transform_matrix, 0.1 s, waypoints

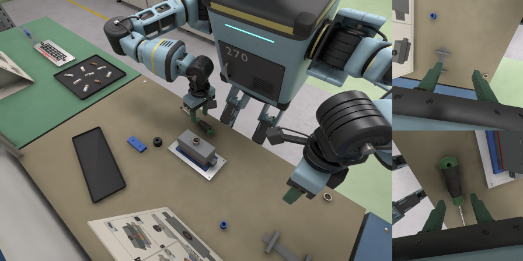R 307 -63 903, 1 0 -100, 99 -15 1, 49. L 450 329 1072, 0 0 -100, -100 1 0, 60. Base. Camera 731 288 1504, -47 -41 -78, -65 76 -1
right matrix: 0.148 0.989 0.008 0.307 0.989 -0.148 -0.004 -0.063 -0.003 0.009 -1.000 0.903; gripper: 0.049
left matrix: -0.008 -1.000 -0.003 0.450 -1.000 0.008 0.002 0.329 -0.002 0.003 -1.000 1.072; gripper: 0.060
base: 0.000 0.000 0.000

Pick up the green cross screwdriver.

right matrix: 0.146 0.989 0.005 0.306 0.989 -0.146 -0.004 -0.063 -0.003 0.006 -1.000 0.900
left matrix: -0.007 -1.000 -0.001 0.450 -1.000 0.007 0.005 0.328 -0.005 0.002 -1.000 1.072
